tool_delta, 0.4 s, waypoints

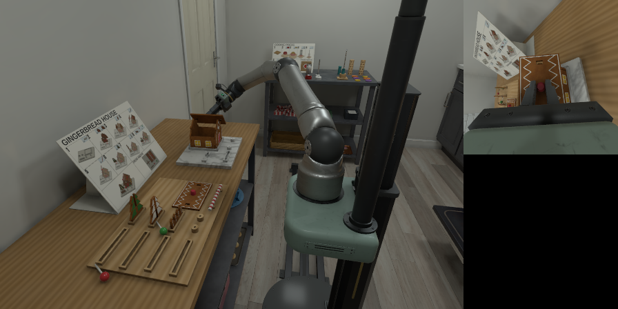R -121 475 1324, -71 55 -43, 13 71 69, 19. Base. Camera 620, -1 47 89, 100 2 0

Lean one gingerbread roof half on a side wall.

R497500503499501501498 B500500500
